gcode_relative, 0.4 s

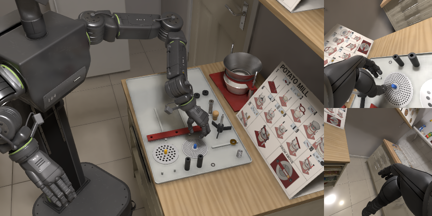R 401 -299 318, 0 0 -100, 100 0 0, 81, tips 13 -10 103, 18 89 104, 3 90 105, -11 90 102, -24 88 86. L 529 219 95, 0 0 -100, -100 -6 0, 26, tips 13 -20 104, 20 -58 105, 5 -59 105, -8 -34 56, -18 -33 51. Base. Camera 848 -521 1012, -38 60 -70, 84 54 0

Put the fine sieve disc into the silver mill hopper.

T2 G91 G1 X-0.4 Y-0.3 Z-24.3 A0.0 B0.0 C0.0 S26.4
